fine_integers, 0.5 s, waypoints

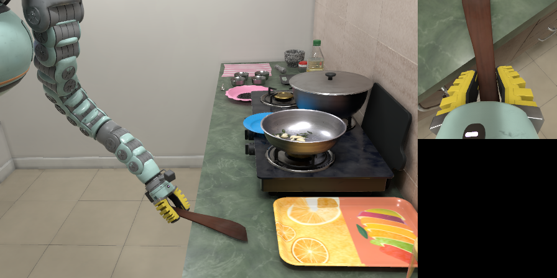R 403 -214 -1, 20 -64 -75, -96 -30 0, 28. Camera -106 -995 670, 57 70 -43, 76 -65 -5
40285,-21351,-130,20892,-15423,8021,2825

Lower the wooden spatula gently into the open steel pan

40414,-21368,4644,20903,-15425,8005,460
